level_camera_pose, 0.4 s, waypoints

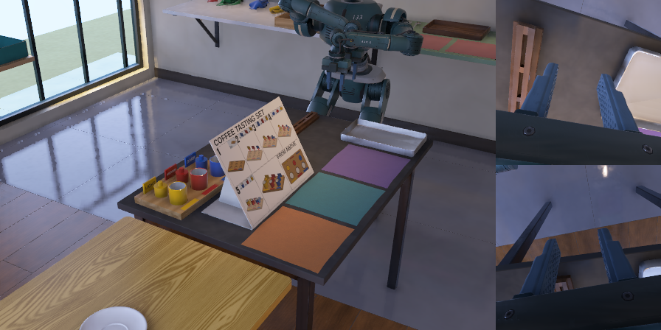R 439 854 2441, -1 100 0, 88 1 -48, 42. L 361 850 2290, 1 100 0, 88 -1 -48, 43. Base. Camera 1007, 0 47 88, 100 0 0
R610714860499600500588501452042 L590713822501600500588499452043 B500500500

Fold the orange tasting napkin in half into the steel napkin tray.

B497555460
